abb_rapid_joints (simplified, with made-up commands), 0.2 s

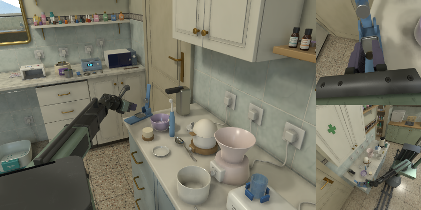R joints 30 88 88 -52 -47 -119, 605 -443 93, 31 -84 -45, -94 -35 0, 18. Torso joints 565. Base. Camera -561 -117 652, 84 -35 -42, -39 -92 -3
MoveAbsJ [30.2,88.4,88.3,-51.6,-46.6,-118.7], v10, fine, tool0;
g_MoveTo 17.6;
Set_torso [565.2];
Set_base [0.0,0.0,0.0];

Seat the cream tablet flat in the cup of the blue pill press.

g_MoveTo 16.0;
Set_torso [541.8];
